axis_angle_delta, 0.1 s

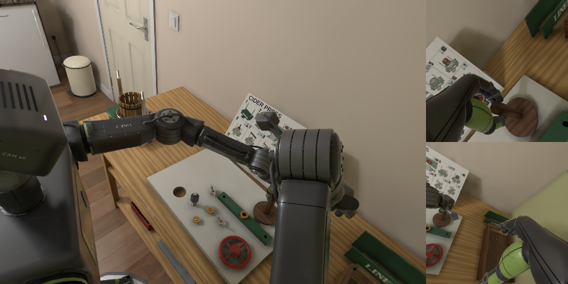R 487 -221 463, 0 0 -100, 100 0 0, 96, tips 15 -12 123, 21 106 124, 4 106 125, -13 107 122, -28 104 102. L 677 -12 136, 0 1 -100, -100 4 0, 22, tips 15 -28 125, 23 -65 126, 6 -65 126, -10 -40 66, -21 -39 60. Base. Camera 172 -366 856, 39 63 -67, 90 -42 12

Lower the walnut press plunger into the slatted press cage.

right position: 0.0 0.0 0.0
left position: 0.0 -0.1 0.0; gripper: 2.1; thumb: 0.0 0.1 0.0; index: 0.0 0.7 -0.1; middle: 0.0 -0.2 -0.1; ring: 0.0 0.0 0.0; little: 0.0 0.0 -0.1
base: 0.0 0.0 0.0
